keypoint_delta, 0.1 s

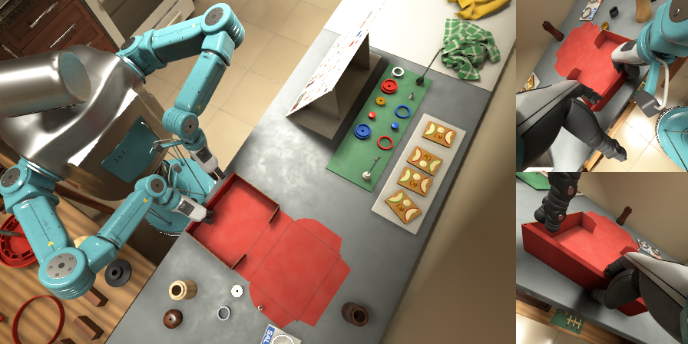R -268 960 228, 11 98 14, 77 0 -64, 3, tips 17 39 123, 22 57 124, 5 58 123. L -251 853 357, -26 92 29, -64 -39 66, 96, tips 15 12 123, 21 -104 125, 4 -106 125. Base. Camera 984, -9 93 35, 100 10 0

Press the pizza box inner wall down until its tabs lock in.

R500500500503500497496500503t508528486i497481491m500492496 L501501499504502499497498504t500500500i500499500m500500500
